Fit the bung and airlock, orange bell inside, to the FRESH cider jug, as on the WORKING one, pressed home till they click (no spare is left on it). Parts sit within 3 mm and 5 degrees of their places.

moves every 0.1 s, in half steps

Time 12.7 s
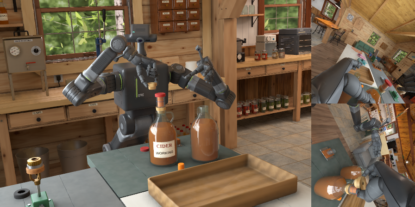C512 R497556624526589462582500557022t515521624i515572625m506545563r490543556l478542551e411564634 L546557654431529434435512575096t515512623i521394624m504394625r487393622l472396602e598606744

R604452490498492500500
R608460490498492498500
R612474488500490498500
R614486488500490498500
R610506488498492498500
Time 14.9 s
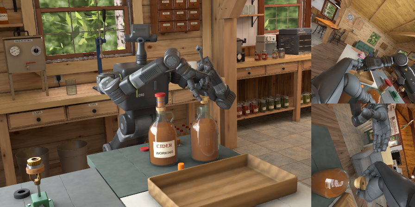C512 R550574618533589468570500572022t515521624i515572625m506545563r490543556l478542551e455565636 L547557655431529434435512575096t515512623i521394624m504394625r487393622l472396602e598606744

hold
R494506500500500498500
R490514500
R490522500
R494522502
R498522502
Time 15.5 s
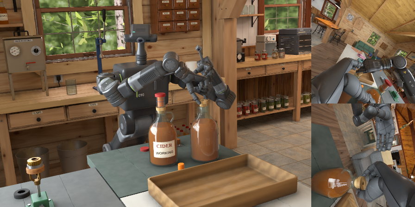C512 R549579617534588468570500572022t515521624i515572625m506545563r490543556l478542551e452568635 L546557655431529434435512575096t515512623i521394624m504394625r487393622l472396602e598606744

R498518502
R498512500
hold
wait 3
Rt501511498i501489498
R498498502500498500500t500504500i500496500
